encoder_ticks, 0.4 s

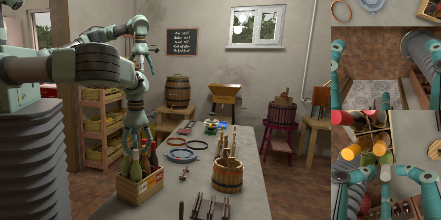R joints 96 27 -106 102 -114 90 -45, 484 -101 218, 0 1 -100, 6 -100 -1, 38, tips 0 -28 146, 23 14 146, -23 13 146. L joints 122 39 -106 77 -111 125 -98, 540 286 474, 0 0 -100, 0 -100 0, 142, tips 0 82 147, 71 -41 147, -71 -41 147. Torso joints 411. Base. Camera 428 -874 536, 20 96 -22, 98 -20 2
3143,2352,840,3213,753,3068,1535,38,0,-28,146,23,14,146,-23,13,146,3441,2492,842,2921,784,3473,937,142,0,82,147,71,-41,147,-71,-41,147,411,0,0,2048

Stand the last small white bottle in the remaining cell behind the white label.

3229,2360,882,3300,803,3136,1574,117,0,-67,147,60,35,147,-60,35,147,3441,2492,842,2922,784,3473,937,142,0,82,147,71,-41,147,-71,-41,147,411,0,0,2048
